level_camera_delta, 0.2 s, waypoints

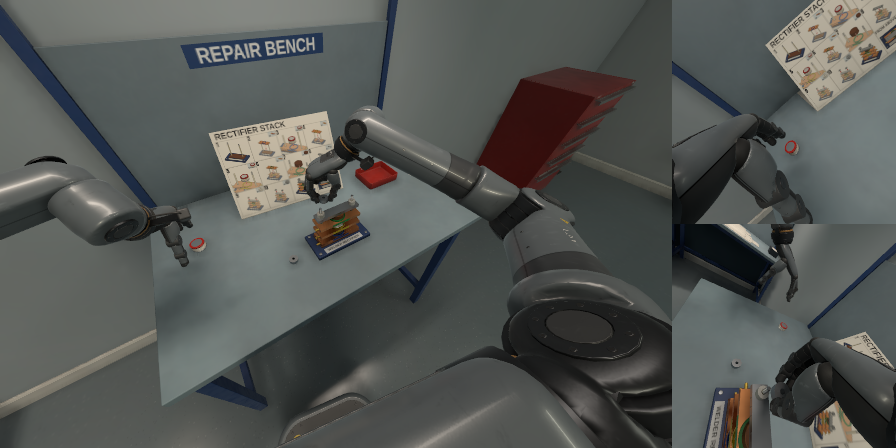R -37 403 479, -1 100 1, -100 -1 1, 19, tips 17 26 124, 25 62 124, 6 61 125, -14 43 57. L -364 419 333, 0 100 1, 42 1 -91, 96, tips 17 13 122, 29 -106 123, 6 -107 125, -18 -107 121. Base. Head -19 47. Camera 595, 0 73 68, 100 0 0

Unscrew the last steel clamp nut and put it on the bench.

R523498534499514500485t500510498i500495499m500494498r500499500 L500500500 B500500500
